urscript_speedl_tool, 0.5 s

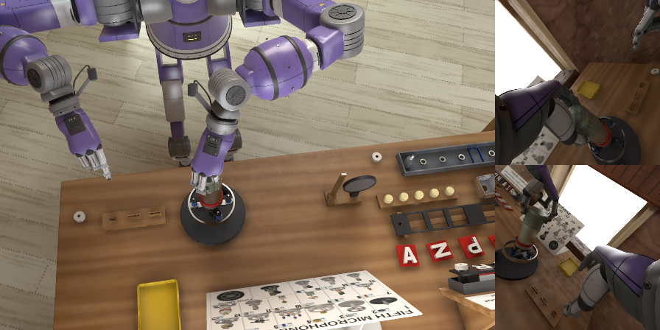R -314 904 475, 10 98 -19, 47 -22 -85, 51, tips 15 2 124, 15 91 126, 6 44 74, -10 41 66. L -67 896 441, 1 100 0, 35 0 94, 51, tips 16 -12 125, 24 -77 125, 6 -78 125, -10 -41 58. Base. Camera 1147, 2 89 46, 100 -3 0

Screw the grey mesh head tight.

speedl(in_tool([0.000, 0.000, 0.000, 0.00, 0.00, 0.00]), a=5) # right
rq_move(120) # right
set_thumb([0.000, 0.000, 0.000]) # right
set_index([0.000, 0.000, 0.000]) # right
set_middle([0.000, 0.000, 0.000]) # right
set_ring([0.000, 0.000, 0.000]) # right
speedl(in_tool([0.002, 0.000, 0.000, 0.00, 0.00, 1.79]), a=5) # left
rq_move(159) # left
set_thumb([0.000, 0.000, 0.000]) # left
set_index([0.000, 0.000, 0.000]) # left
set_middle([0.000, 0.000, 0.000]) # left
set_ring([0.000, -0.003, -0.006]) # left
set_base([0.000, 0.000, 0.000])
